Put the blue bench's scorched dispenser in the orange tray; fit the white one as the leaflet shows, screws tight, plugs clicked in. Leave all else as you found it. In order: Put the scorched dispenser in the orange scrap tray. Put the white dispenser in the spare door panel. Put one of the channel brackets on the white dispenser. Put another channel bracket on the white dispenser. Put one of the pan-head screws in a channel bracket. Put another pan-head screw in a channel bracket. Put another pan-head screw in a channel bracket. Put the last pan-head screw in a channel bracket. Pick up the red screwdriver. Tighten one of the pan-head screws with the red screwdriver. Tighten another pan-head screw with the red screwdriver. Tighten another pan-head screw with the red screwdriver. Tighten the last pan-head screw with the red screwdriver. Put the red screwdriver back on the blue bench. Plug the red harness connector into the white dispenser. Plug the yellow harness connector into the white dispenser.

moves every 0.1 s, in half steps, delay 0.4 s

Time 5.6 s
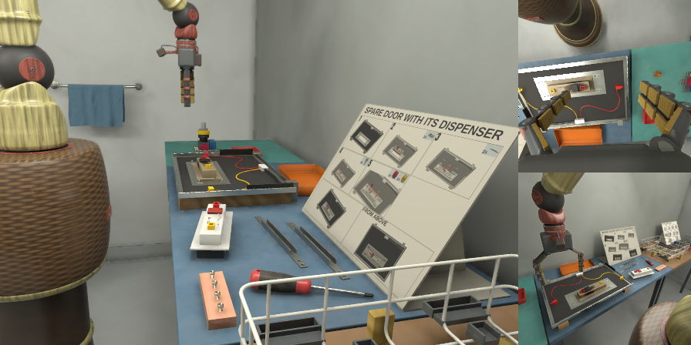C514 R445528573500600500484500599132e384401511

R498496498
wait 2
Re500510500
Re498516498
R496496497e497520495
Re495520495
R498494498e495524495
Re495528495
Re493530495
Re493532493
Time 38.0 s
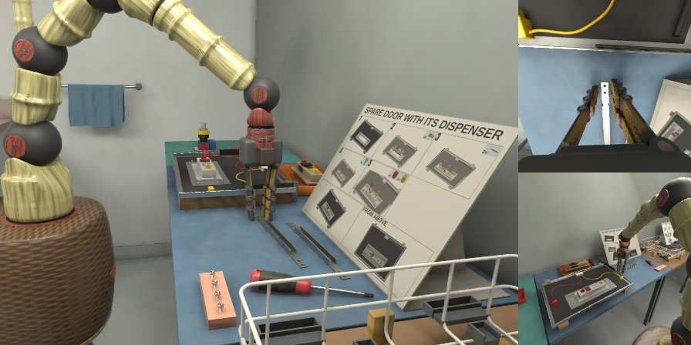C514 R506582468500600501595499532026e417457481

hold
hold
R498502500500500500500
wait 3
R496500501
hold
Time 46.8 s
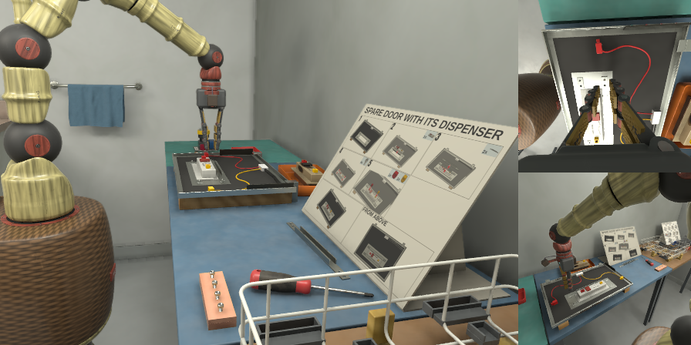C514 R465559569500600500597500523020e390446511

R499498496
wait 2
R498496498
hold
R501494494500500500506
R511490474
R524484450
R540478422500498500500
R549474406
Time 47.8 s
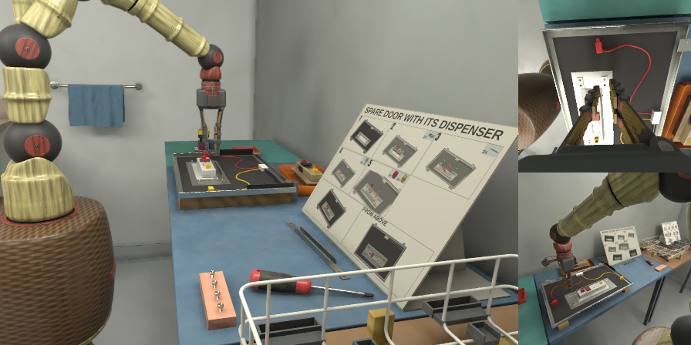C514 R465559569500600500597500523020e390446511

R552474398
R552472398
R552472398498498498500
R552472398
R552476398498498500500
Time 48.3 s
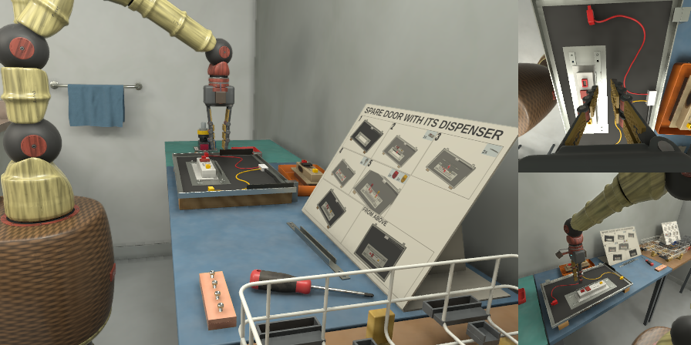C514 R474555553499600500597500524026e390445506

R554480399498498500500
R555488397
R553494396498498500500
R553500396
R555510397498498498500
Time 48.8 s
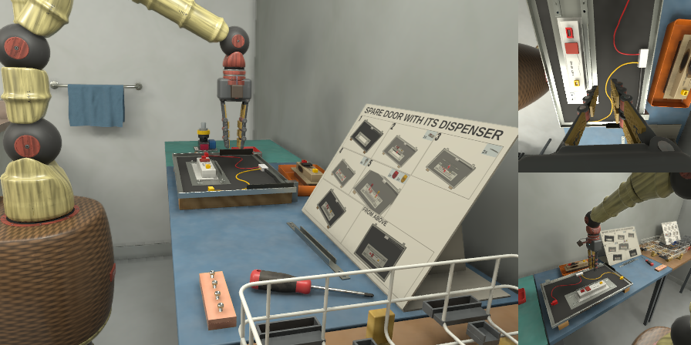C514 R488549527499600501597500526026e393445499

R552526400498498498500
R549538404
R549546406
R549550408498498498500
R547552407
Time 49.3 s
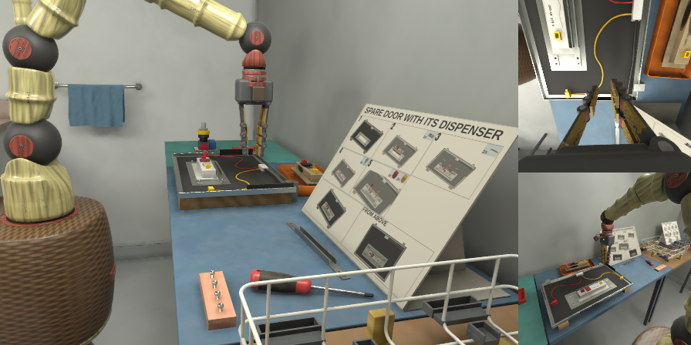C514 R502550501500600501596500527026e402447493

R546550409
R546550409498498500500
R548548412
R541542424
R531530445
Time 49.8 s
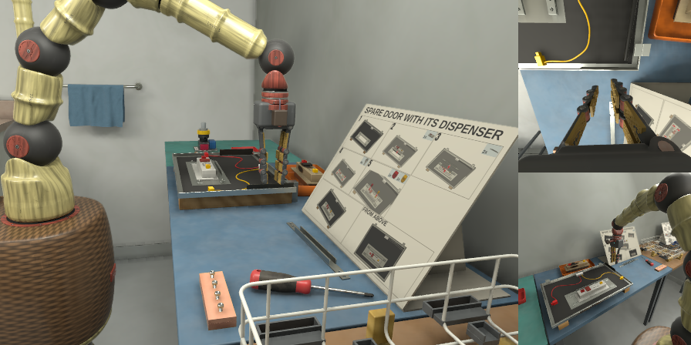C514 R514563478500600501596500528026e416454485

R516514471
hold
hold
hold
hold
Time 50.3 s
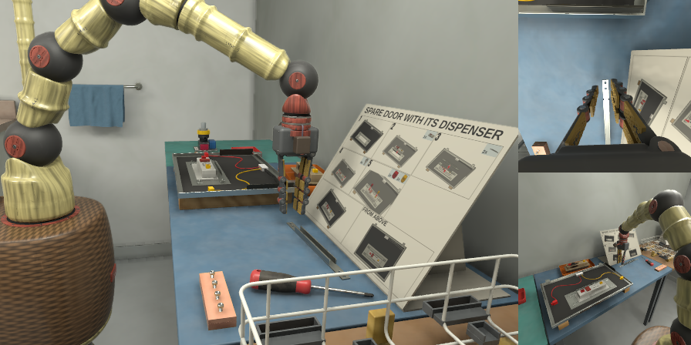C514 R525574459499600501596501529026e429463477

hold
R497498504
R497498506
hold
hold
hold
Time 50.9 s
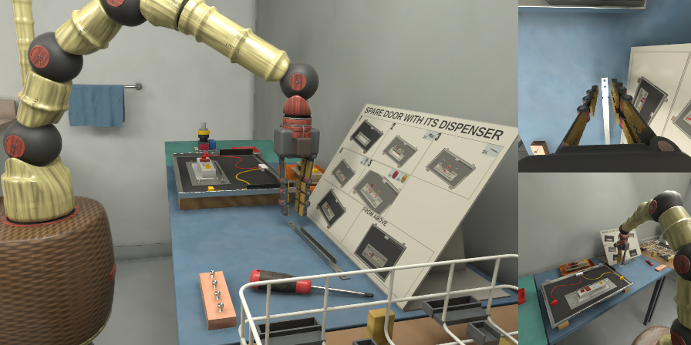C514 R525574458500600500596500529026e430464476

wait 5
R498516500
R496534499
R496540499500498500500
R498526500
R498512502
